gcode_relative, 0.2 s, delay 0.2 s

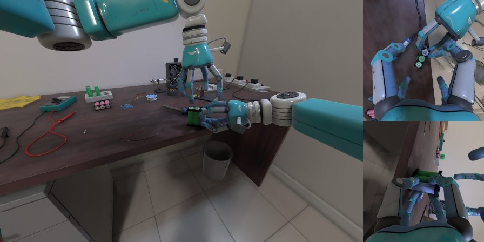R 507 171 797, -13 94 -31, 68 31 66, 29, tips 0 -21 123, 22 0 123, 0 22 123, -22 0 123. L 499 192 879, 9 -13 -99, 3 -99 13, 98, tips 0 56 124, 54 0 123, 0 -55 123, -55 0 123. Camera 155 47 991, 74 45 -49, 52 -86 0

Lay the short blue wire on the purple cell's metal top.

T1 G91 G1 X2.3 Y-15.6 Z2.3 A0.0 B0.0 C0.0 S51.4
T2 G91 G1 X-2.2 Y6.1 Z-1.8 A-5.3 B-4.0 C-3.5 S70.9
T2 M100 (thumb) 0.0 -6.2 0.0
T2 M100 (index) -7.2 0.0 0.0
T2 M100 (middle) 0.0 7.5 0.0
T2 M100 (ring) 7.5 0.0 0.0
